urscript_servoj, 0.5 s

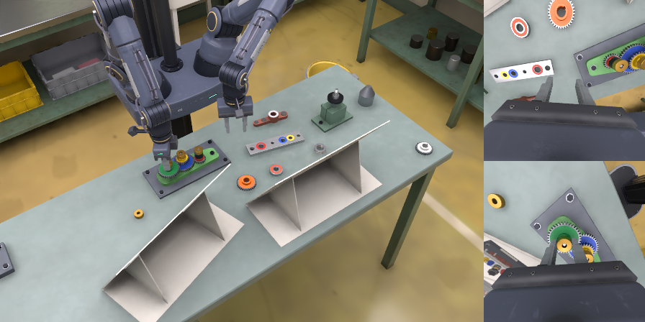R joints -22 32 -32 119 -7 31 122, 388 -236 934, 0 0 -100, -85 53 0, 29. L joints -3 48 37 101 -50 62 -141, 423 12 982, 0 0 -100, -47 -89 0, 45. Torso joints 581. Base. Camera 1388 -551 2091, -56 34 -75, 54 84 -3
servoj([-0.3914, 0.5570, -0.5666, 2.0820, -0.1180, 0.5424, 2.1363]) # right
rq_move(188) # right
servoj([-0.0532, 0.8342, 0.6405, 1.7635, -0.8789, 1.0894, -2.4658]) # left
rq_move(151) # left
set_torso([0.581])
set_base([0.000, 0.000, 0.0000])

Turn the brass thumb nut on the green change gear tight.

servoj([-0.6402, 0.6878, -0.9026, 2.0827, 0.3316, 0.5661, 2.7848]) # right
rq_move(255) # right
servoj([-0.0527, 0.8325, 0.6418, 1.7634, -0.8773, 1.0908, -2.4669]) # left
set_torso([0.580])
